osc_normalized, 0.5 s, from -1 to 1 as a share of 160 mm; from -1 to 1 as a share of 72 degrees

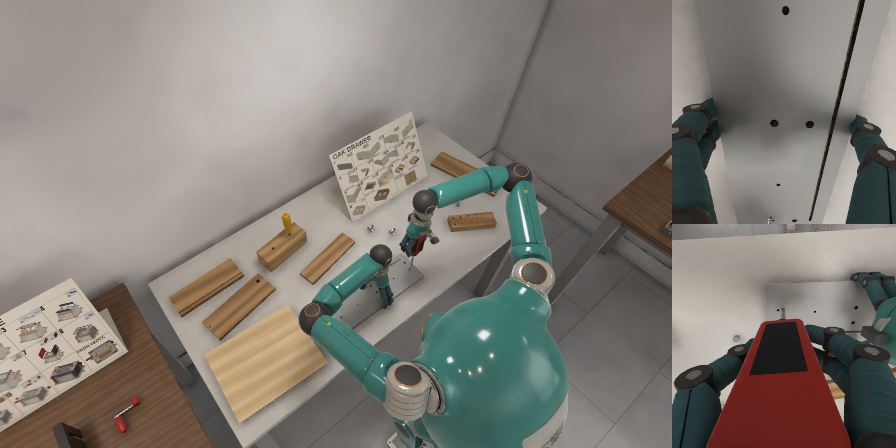R 416 -162 185, -1 0 -100, 0 100 0, 35, tips 0 -27 144, 12 25 146, -12 26 146. L 433 -13 20, 1 1 -100, 100 -2 1, 120, tips 0 71 147, 12 -66 147, -12 -66 147. Base. Camera -72 534 1403, 48 -36 -80, -62 -79 -2

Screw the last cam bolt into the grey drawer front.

[0.000, 0.000, 0.000, 0.000, 0.000, 0.000, 0.68, 0.000, 0.000, 0.000, 0.000, 0.000, 0.000, 0.000, 0.000, 0.000, 0.000, 0.000, 0.000, 0.000, 0.000, 0.000, -0.66, 0.000, 0.000, 0.000, 0.000, 0.000, 0.000, 0.000, 0.000, 0.000, 0.000, 0.000, 0.000]
